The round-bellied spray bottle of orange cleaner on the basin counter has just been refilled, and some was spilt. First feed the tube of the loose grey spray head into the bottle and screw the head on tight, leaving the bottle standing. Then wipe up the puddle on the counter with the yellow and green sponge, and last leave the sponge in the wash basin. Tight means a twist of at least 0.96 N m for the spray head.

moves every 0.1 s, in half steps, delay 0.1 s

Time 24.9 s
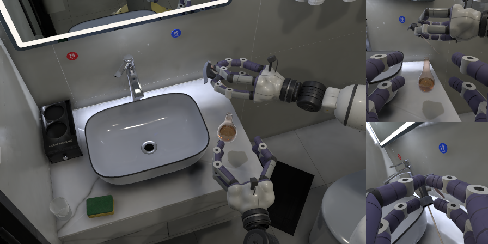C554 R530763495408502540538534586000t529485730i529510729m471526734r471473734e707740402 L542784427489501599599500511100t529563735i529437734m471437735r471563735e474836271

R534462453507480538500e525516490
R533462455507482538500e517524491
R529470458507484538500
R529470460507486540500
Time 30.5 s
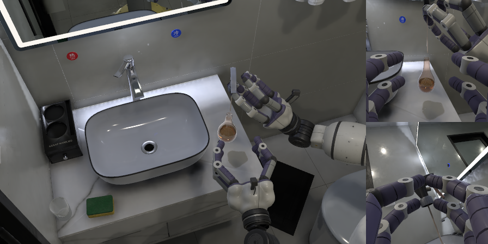C554 R543750470426435517491534594000t529485730i529510729m471526734r471473734e701769396 L542784427489500599599500511100t529563735i529437734m471437735r471563735e474836271

hold
hold
hold
hold
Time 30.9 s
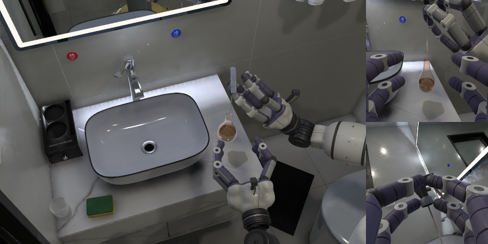C554 R543750470426435517491534594000t529485730i529510729m471526734r471473734e701769396 L542784427489500599599500511100t529563735i529437734m471437735r471563735e474836271

hold
hold
hold
hold
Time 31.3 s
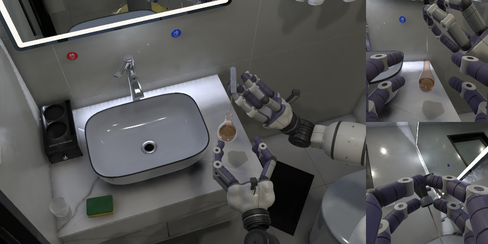C554 R543750470426435517491534594000t529485730i529510729m471526734r471473734e701769396 L542784427489500599599500511100t529563735i529437734m471437735r471563735e474836271

hold
hold
hold
hold
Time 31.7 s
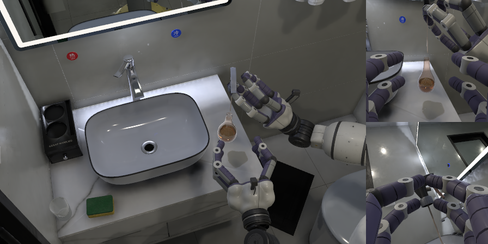C554 R543750470426435517491534594000t529485730i529510729m471526734r471473734e701769396 L542784427489500599599500511100t529563735i529437734m471437735r471563735e474836271

hold
hold
hold
hold
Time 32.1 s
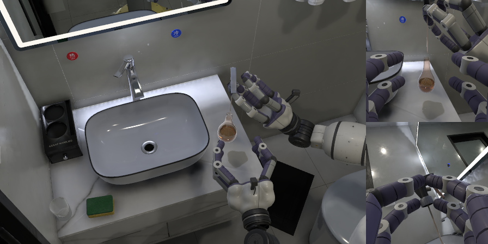C554 R543750470426435517491534594000t529485730i529510729m471526734r471473734e701769396 L542784427489500599599500511100t529563735i529437734m471437735r471563735e474836271

hold
hold
hold
hold
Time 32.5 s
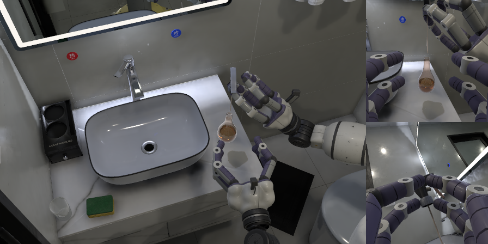C554 R543750470426435517491534594000t529485730i529510729m471526734r471473734e701769396 L542784427489500599599500511100t529563735i529437734m471437735r471563735e474836271

hold
hold
hold
hold
